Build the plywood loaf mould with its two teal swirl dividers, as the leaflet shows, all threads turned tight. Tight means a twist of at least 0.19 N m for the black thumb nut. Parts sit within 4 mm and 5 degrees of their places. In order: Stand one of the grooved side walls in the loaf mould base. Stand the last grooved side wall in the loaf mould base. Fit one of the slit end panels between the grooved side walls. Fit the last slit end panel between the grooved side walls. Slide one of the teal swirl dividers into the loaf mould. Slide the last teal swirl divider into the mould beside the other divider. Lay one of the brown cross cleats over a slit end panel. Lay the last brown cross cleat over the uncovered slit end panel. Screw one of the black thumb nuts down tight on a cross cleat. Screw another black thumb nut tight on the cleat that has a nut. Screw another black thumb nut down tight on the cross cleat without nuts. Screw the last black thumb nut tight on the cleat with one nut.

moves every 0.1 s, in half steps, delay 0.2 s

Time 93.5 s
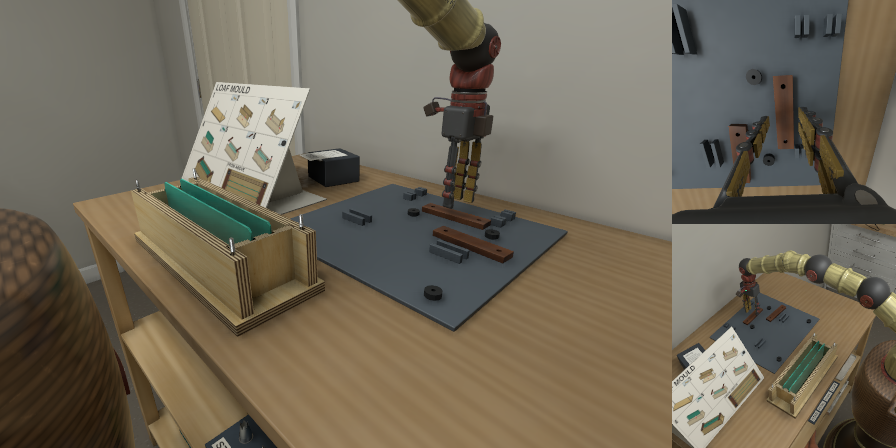C523 R562569436500600500572500570048e487458372

R498512496
hold
hold
hold
hold
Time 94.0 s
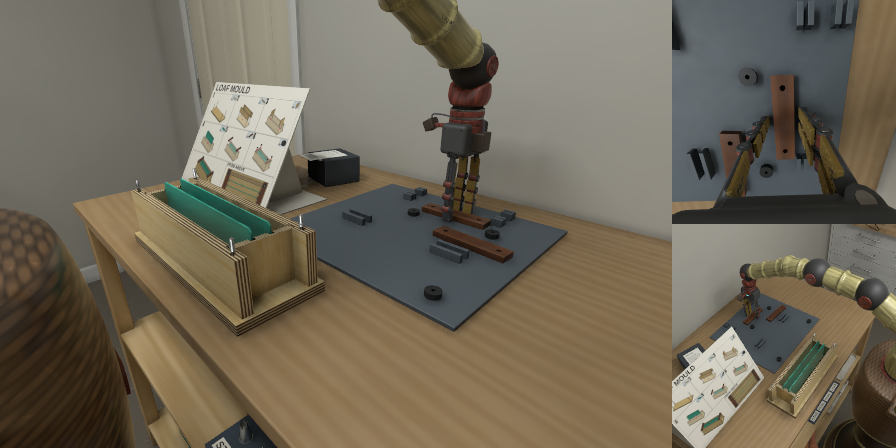C523 R562575436500600500572500570048e488463373

R500496497500500500460
R498496496500500500460
R498496496500500500460
hold
hold
R498496496500500500460
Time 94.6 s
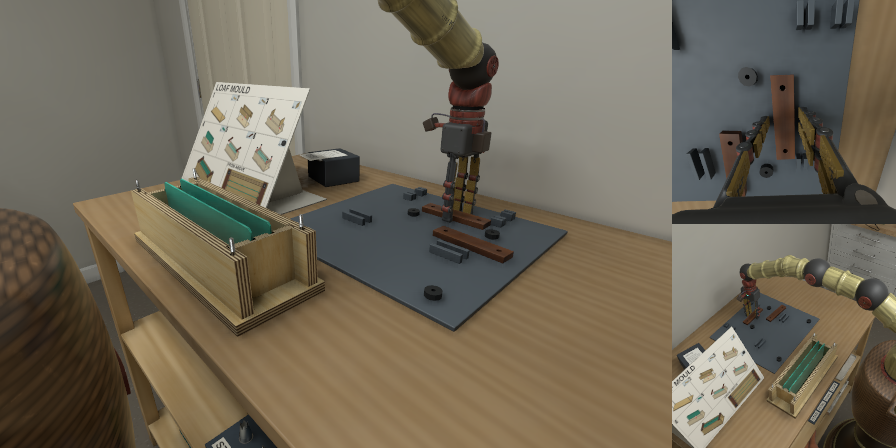C523 R562575436500600500572500570048e488463373

R498496496500500500464
hold
hold
hold
hold
